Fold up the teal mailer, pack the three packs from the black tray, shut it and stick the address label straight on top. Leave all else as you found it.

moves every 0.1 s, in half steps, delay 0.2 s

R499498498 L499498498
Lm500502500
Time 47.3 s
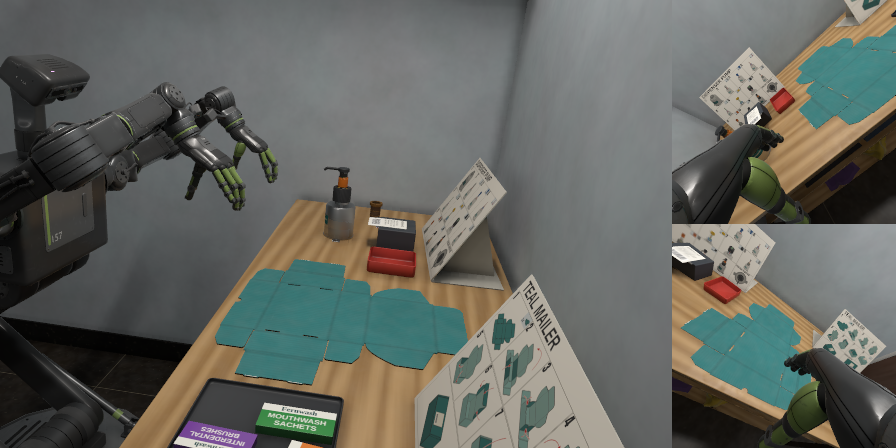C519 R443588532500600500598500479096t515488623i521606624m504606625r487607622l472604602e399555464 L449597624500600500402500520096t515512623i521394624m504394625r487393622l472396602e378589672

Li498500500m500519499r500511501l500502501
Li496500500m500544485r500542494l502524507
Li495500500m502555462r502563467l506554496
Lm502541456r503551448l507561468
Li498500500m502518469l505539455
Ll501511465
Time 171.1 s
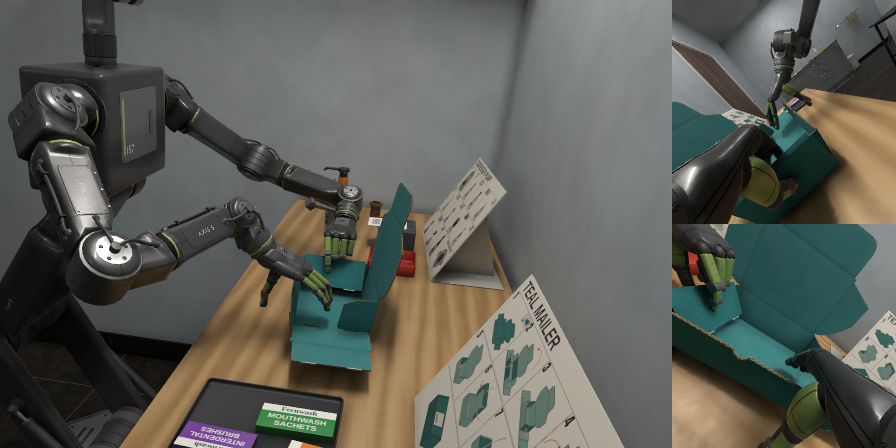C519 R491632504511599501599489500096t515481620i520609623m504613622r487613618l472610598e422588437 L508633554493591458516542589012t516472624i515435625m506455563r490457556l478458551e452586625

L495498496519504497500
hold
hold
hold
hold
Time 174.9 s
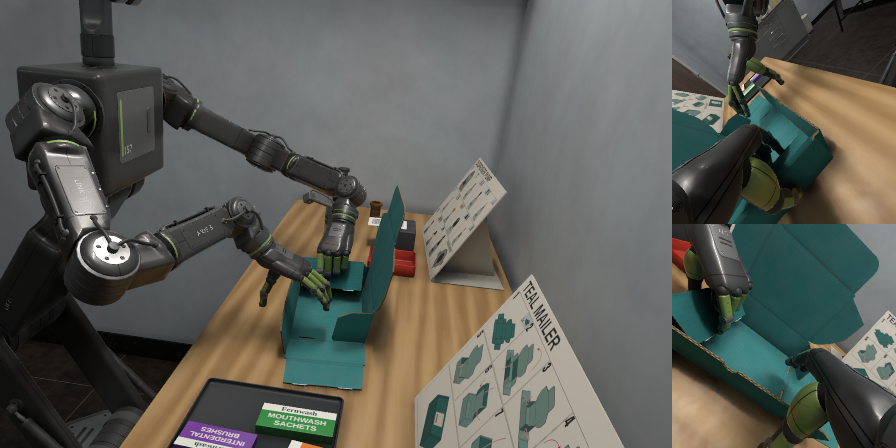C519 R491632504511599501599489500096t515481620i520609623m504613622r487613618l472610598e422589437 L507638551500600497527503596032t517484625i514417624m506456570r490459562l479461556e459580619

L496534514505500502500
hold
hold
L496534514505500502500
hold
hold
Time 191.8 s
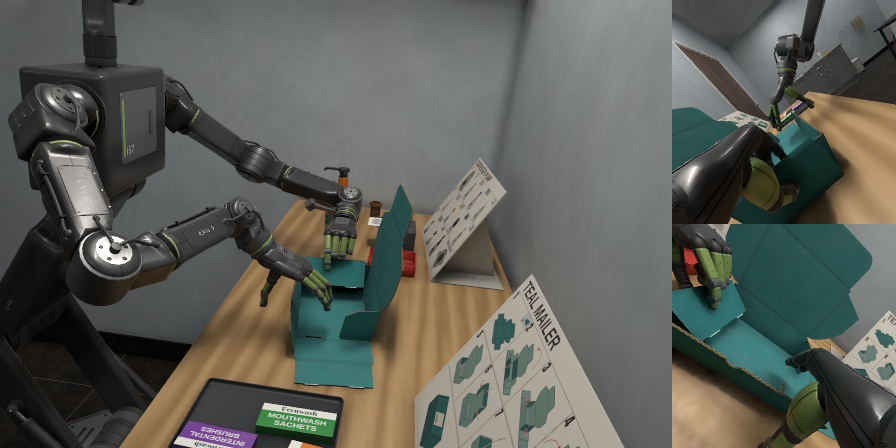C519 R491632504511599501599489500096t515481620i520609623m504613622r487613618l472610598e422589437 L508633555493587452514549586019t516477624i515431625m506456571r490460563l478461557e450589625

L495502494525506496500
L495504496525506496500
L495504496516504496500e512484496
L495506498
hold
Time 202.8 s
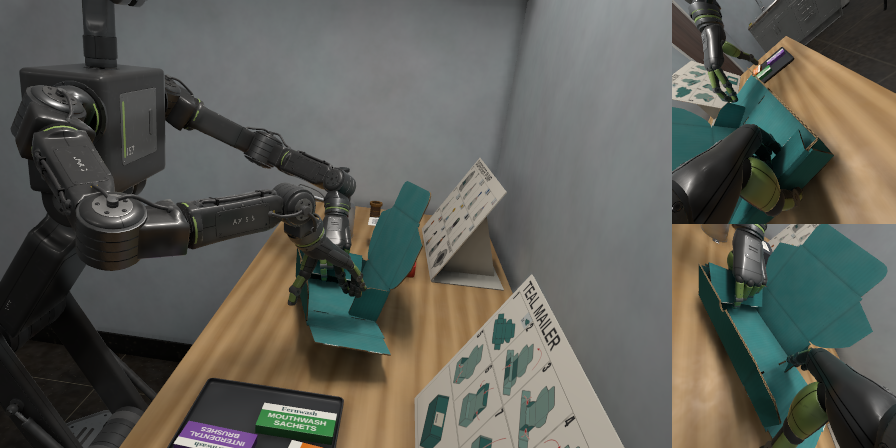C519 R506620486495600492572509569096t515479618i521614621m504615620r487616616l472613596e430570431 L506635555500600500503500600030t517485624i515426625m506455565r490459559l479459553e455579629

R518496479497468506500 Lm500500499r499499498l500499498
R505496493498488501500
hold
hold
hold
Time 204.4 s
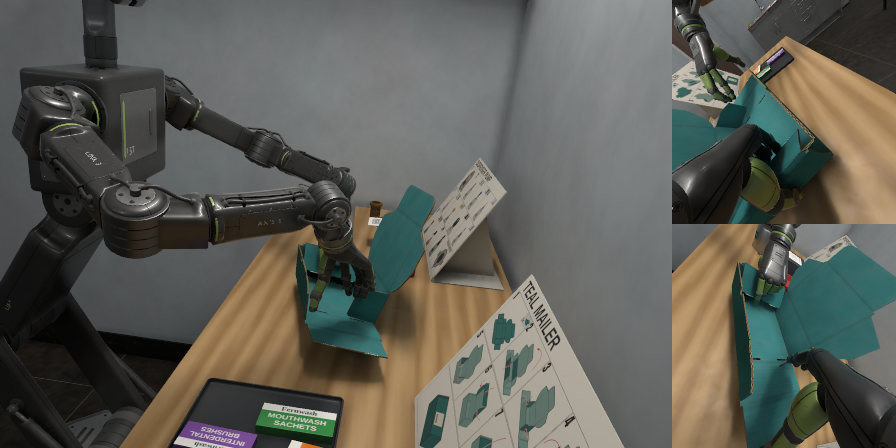C519 R510616481493599488553514583096t515479618i521614621m504615620r487616616l472613596e434566434 L506635555500600500503500600029t517485624i515426625m506455563r490457556l478458551e455579630

R463508511500504500500 L476512501511514499500
R464506510500504500500 L477512503511514499500
R465506511500504500500 L478512500511514499500
R465506511500504500500 L478512500511514499500
R464506512501506502500 L477514503511514499500t503484498
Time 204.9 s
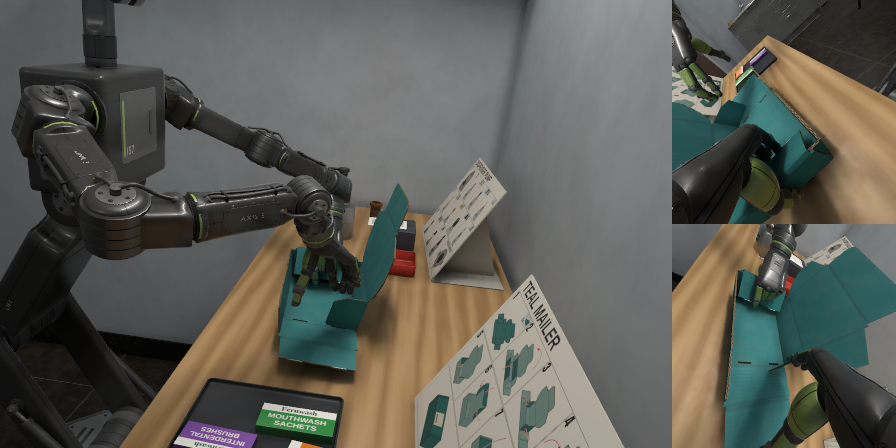C519 R502616483493599488556514582096t515479618i521614621m504615620r487616616l472613596e430566430 L502638556502600509514491599029t516485624i515426625m506455563r490457556l478458551e456579629

R467506511 L477512503509514500500
R479504507500502500500 L485506501505508502500
L494502501503502501500
hold
hold
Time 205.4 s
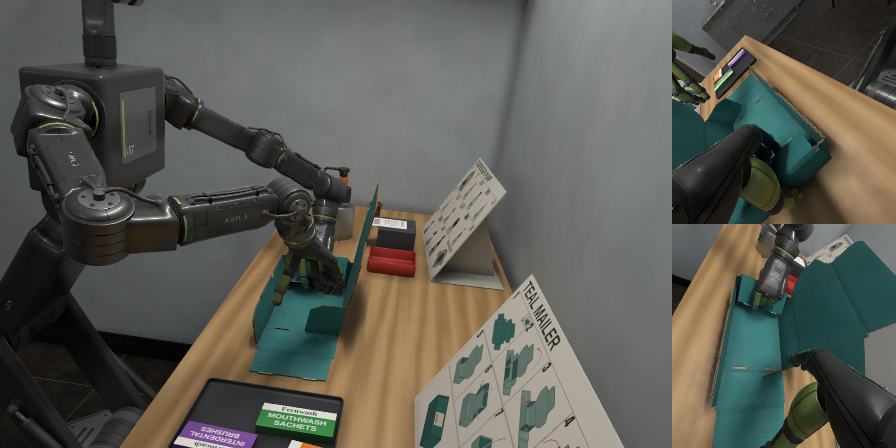C519 R495618485492599489559514580096t515479618i521614621m504615620r487616616l472613596e425568427 L497641556504599516523483596029t517484624i514426625m506455562r490457556l478458551e456579627

R498496501
hold
R498496501
R498496501
R498496501
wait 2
R499504498500498500500t500499500i500505496m500504497r500504497l500503497
R498510496500496500500t500496498i500507495
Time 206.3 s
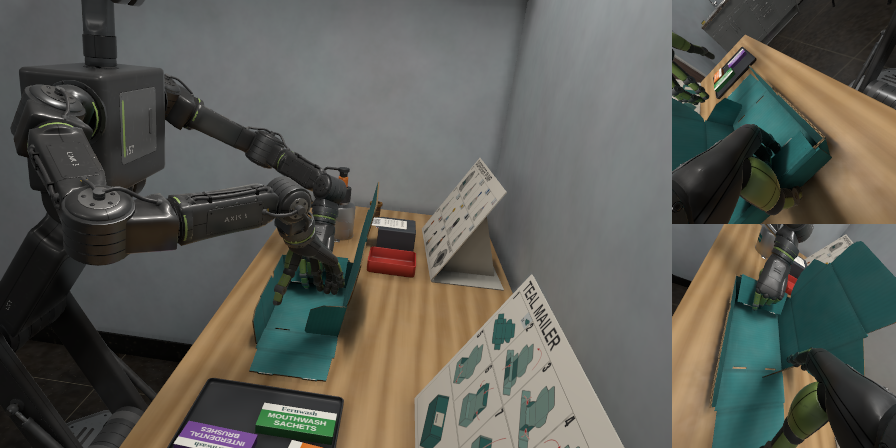C519 R495618485492599489559514580096t515479618i521614621m504615620r487616616l472613596e425567427 L497641556504599516523483596029t517484624i514426625m506455562r490457556l478458551e456579627

R498514496500494500500i500506495l500503497
R500514496500494500500t498498498i501506495
R500514496500494500500t500499499
R498516496i500500499
R496520497500498500500
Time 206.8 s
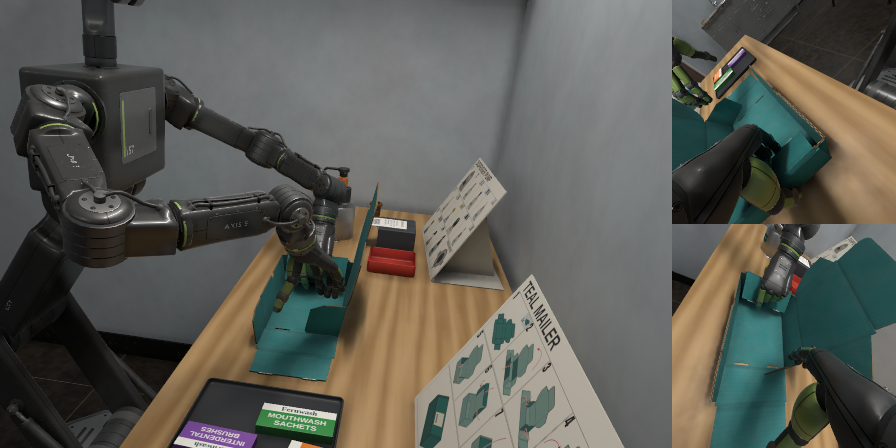C519 R495622484492599488555514583096t514475616i521620616m504619617r487620613l472616593e425569427 L497641556504599516523483596029t517484624i514426625m506455562r490457556l478458551e456579627

R494524501
R488520511499510498500
R482516521498522501500
R477518526497532504500
R475518529496536505500m499498502e497504499
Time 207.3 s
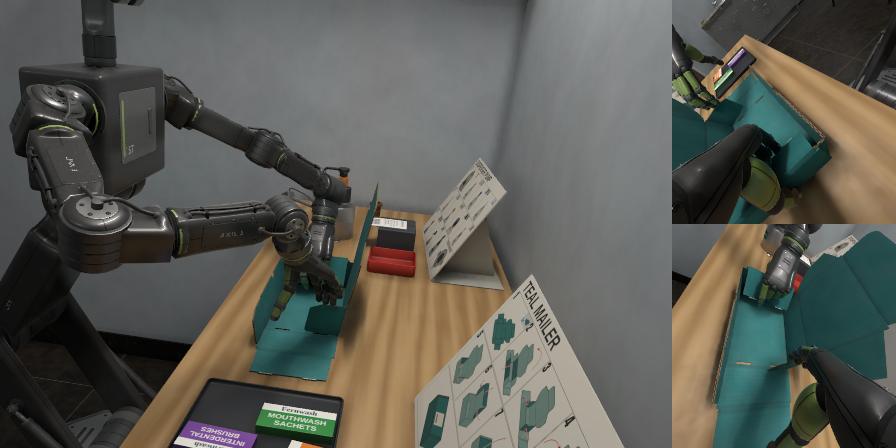C519 R494626486493599490561512579096t515474615i521619616m504621615r487620613l472616593e423571427 L497641556504599516523483596029t517484624i514426625m506455562r490457556l478458551e456579627

R472518528496536505500m499497503
R473520530497538506500m499495504
R478520532497538508500m500493505 Lt503485498
R485518531496538509500m501490506
R489518531495538507500m502488506
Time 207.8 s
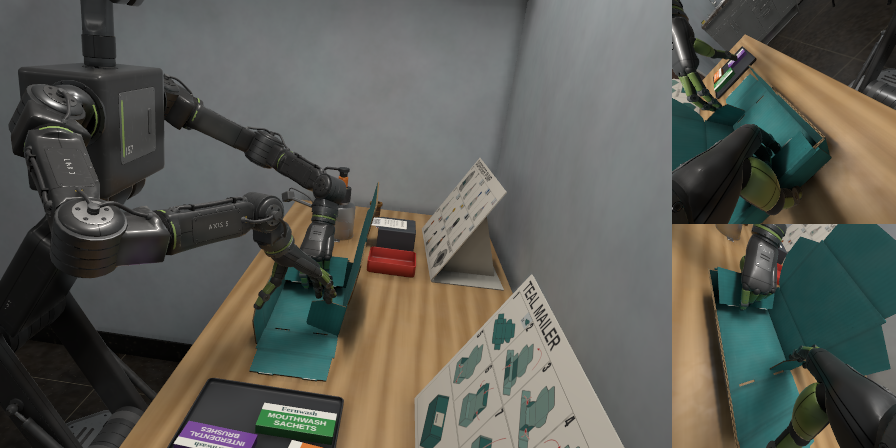C519 R489627494493600494582509557096t516474615i521619616m502626614r487620613l472616593e422572427 L497641556504599517523483596029t517484624i514426625m506455562r490457556l478458551e456579627

R490520532496538509500m501486507
R490520532497538508500m501486507
R489522531497536508500m501484507
R487530518501522497500m501484506
R487540505503508485500m501482507
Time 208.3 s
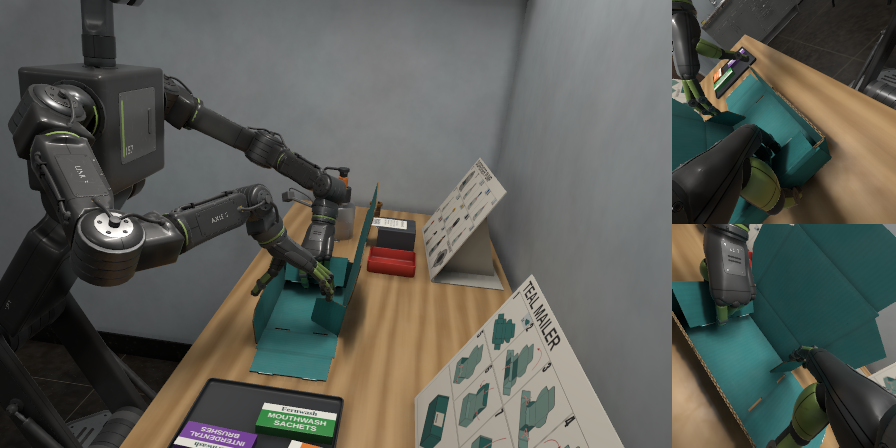C519 R489627503494600498596507526096t516474615i521619616m504626615r487620613l472616593e426578433 L497641556504599517523483596028t518484624i514426625m506455562r490457556l478458551e457579627

R485544497505502479500m502481507
R483542498505502479500m502481507e465524489
R486534499503500492500t499502501m502479507e481512494
hold
Rm502477506
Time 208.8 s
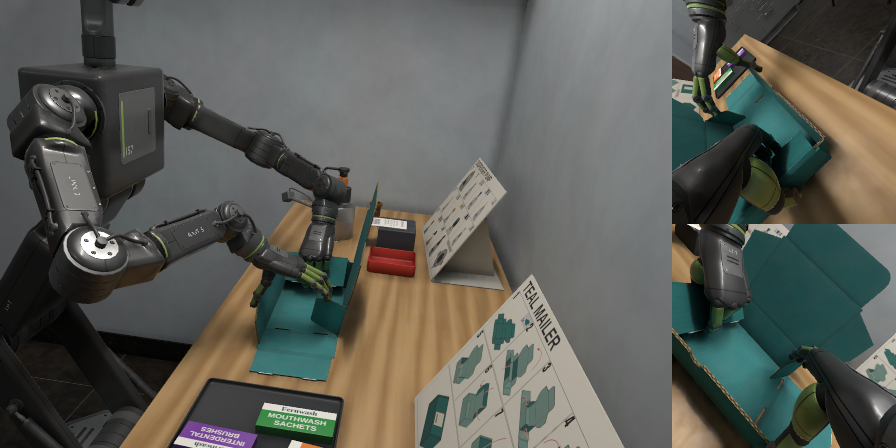C519 R488632504518598503596482519096t516473615i521619616m503625616r487620613l472616593e418586432 L497641556504599517523483596028t518484624i514426625m506455562r490457556l478458551e457579627

Rt499503501m503476506
Rt499503501m503476506
Rt498504502m503476506
Rt499504502m503475506
Rm504474506
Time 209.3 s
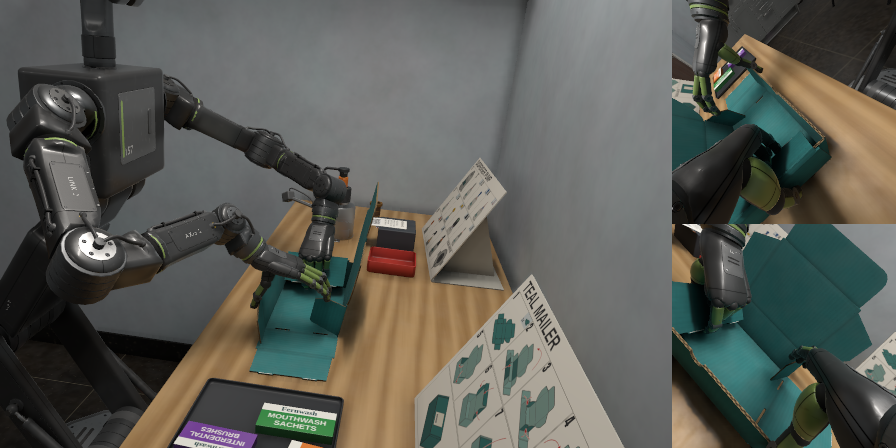C519 R489632504518598503596482519096t516473614i521619616m503623616r487620613l472616593e418586432 L497641556504599517523483596028t518484624i514426625m506455562r490457556l478458551e457579627

Rt498504502
Rm504473506
Rt498504502
Rt498505502m504472506
hold
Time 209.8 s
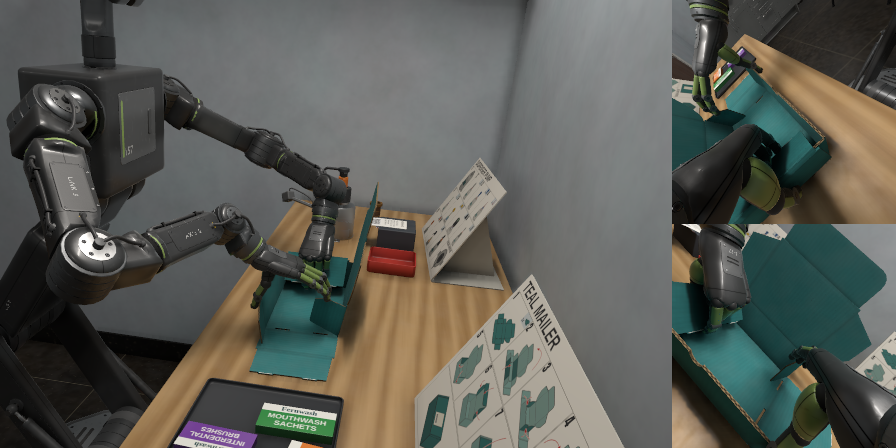C519 R489632504518598502596482519096t516474614i521619616m503622616r487620613l472616593e418586432 L497641556504598517523483596028t518484624i514426625m506455562r490457556l478458551e457579627

Rm504471506 Lt501491499i501508499
Rt498504502 Lt500498500i500502500
Rm504471506 Lt500502500i500499500
Rm504471506 L498500501t500504500i500497500
Rt499504502m501483504 Lt500506500i500494500m500500501r500500501l500500501
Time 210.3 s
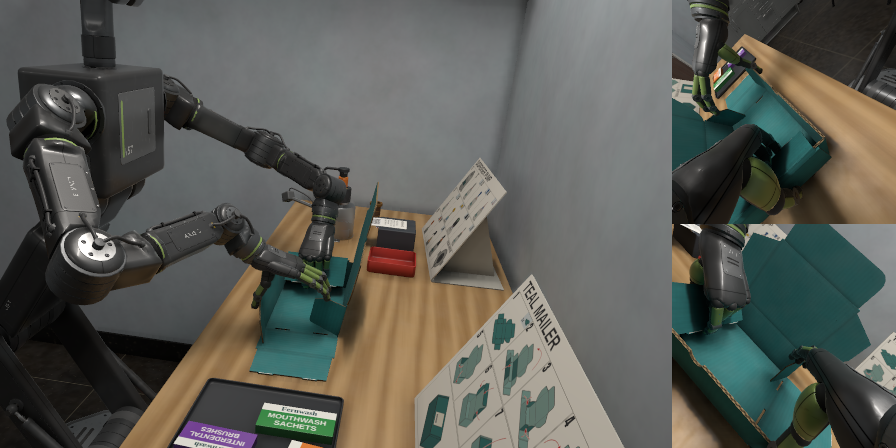C519 R488632505519598503596481519096t515475615i521619616m506610619r487620613l472616593e418586432 L497641556504599517523483596031t518485624i514424625m506455562r490457556l478458551e457579627

Rm501486503 Lt499519500i501480500m500502505r500500503l500502504
Rm500489503 Lt498530497i501472499m500502510r500501504l500501503
Rm500491503 Lt498524496i501480499m500501508r500502507l501502505
Rt499501501m500495504 Lt499510498i501490498m500500512l500500503
Rt499500501m500497504 Lt499499500m500499511r500500503l500500503
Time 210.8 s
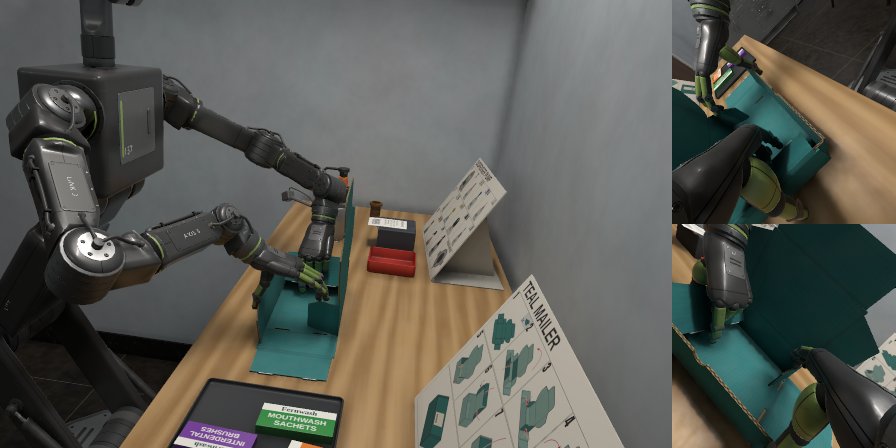C519 R488632505519598503596481520096t514478616i521619616m506607619r487620613l472616593e418586432 L497640556504599517524483596073t516514622i515396624m506456568r490459561l478460555e457579627

Rt499499500m499498503 Lm499500510r500500502l500500502
Rt501499500m499499503 Lt500496501m499499507r500500502
Rt501499499m498500502
R497524495t501498499m498501502 Lt501495502r500501501l501500501
Rm497500501 Lt501495502
